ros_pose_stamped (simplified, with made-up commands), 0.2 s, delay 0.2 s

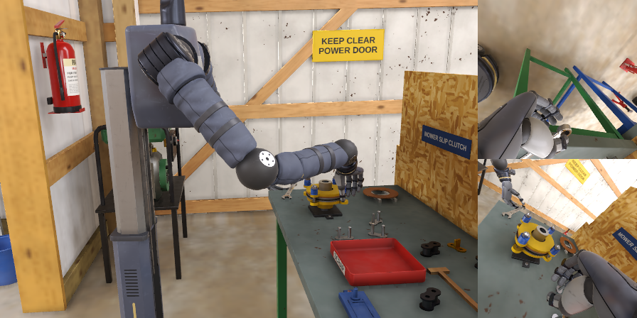R 546 26 125, 7 20 -98, 33 92 21, 18, tips 15 30 125, 21 63 125, 4 63 125, -12 64 122, -27 66 109. L 419 538 2, 95 -28 -12, 12 -3 99, 25, tips 15 -27 124, 21 -67 125, 4 -67 125, -12 -67 122, -28 -70 109. Base. Camera 279 -1216 553, -4 97 -24, 100 4 -3
right_pose: {position: {x: 0.5455, y: 0.0256, z: 0.1251}, orientation: {x: 0.168, y: 0.980, z: 0.103, w: 0.019}}
right_gripper: {position: 0.0176}
right_thumb: {thumb_x: 0.0149, thumb_y: 0.0304, thumb_z: 0.1245}
right_index: {index_x: 0.0210, index_y: 0.0632, index_z: 0.1253}
right_middle: {middle_x: 0.0041, middle_y: 0.0630, middle_z: 0.1255}
right_ring: {ring_x: -0.0125, ring_y: 0.0639, ring_z: 0.1218}
right_little: {little_x: -0.0275, little_y: 0.0660, little_z: 0.1092}
left_pose: {position: {x: 0.4193, y: 0.5382, z: 0.0016}, orientation: {x: 0.599, y: 0.450, z: 0.397, w: 0.531}}
left_gripper: {position: 0.0253}
left_thumb: {thumb_x: 0.0148, thumb_y: -0.0269, thumb_z: 0.1240}
left_index: {index_x: 0.0208, index_y: -0.0672, index_z: 0.1251}
left_middle: {middle_x: 0.0040, middle_y: -0.0673, middle_z: 0.1255}
left_ring: {ring_x: -0.0124, ring_y: -0.0675, ring_z: 0.1218}
left_little: {little_x: -0.0280, little_y: -0.0701, little_z: 0.1094}
base: {forward: 0.0000, left: 0.0000, turn_left: 0.000}

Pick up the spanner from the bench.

right_pose: {position: {x: 0.5457, y: 0.0255, z: 0.1250}, orientation: {x: 0.168, y: 0.980, z: 0.103, w: 0.019}}
right_gripper: {position: 0.0175}
right_thumb: {thumb_x: 0.0150, thumb_y: 0.0304, thumb_z: 0.1246}
right_index: {index_x: 0.0209, index_y: 0.0632, index_z: 0.1247}
right_middle: {middle_x: 0.0041, middle_y: 0.0629, middle_z: 0.1255}
right_ring: {ring_x: -0.0125, ring_y: 0.0632, ring_z: 0.1218}
right_little: {little_x: -0.0274, little_y: 0.0660, little_z: 0.1093}
left_pose: {position: {x: 0.4334, y: 0.5341, z: -0.0008}, orientation: {x: 0.599, y: 0.450, z: 0.397, w: 0.531}}
left_gripper: {position: 0.0254}
left_thumb: {thumb_x: 0.0149, thumb_y: -0.0266, thumb_z: 0.1241}
left_index: {index_x: 0.0208, index_y: -0.0674, index_z: 0.1252}
left_middle: {middle_x: 0.0040, middle_y: -0.0675, middle_z: 0.1255}
left_ring: {ring_x: -0.0124, ring_y: -0.0674, ring_z: 0.1218}
left_little: {little_x: -0.0279, little_y: -0.0701, little_z: 0.1094}
base: {forward: 0.0001, left: 0.0000, turn_left: 0.001}
